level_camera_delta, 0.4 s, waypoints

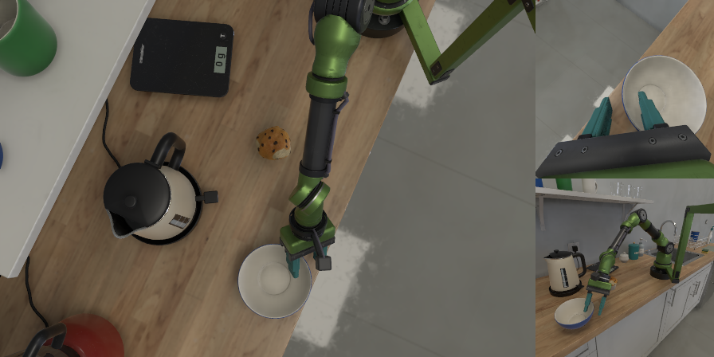R 85 1016 -59, 4 81 -59, -90 -22 -36, 47. Camera 1081, 1 99 11, 100 -1 0

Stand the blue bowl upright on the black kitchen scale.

R500515489500500500500
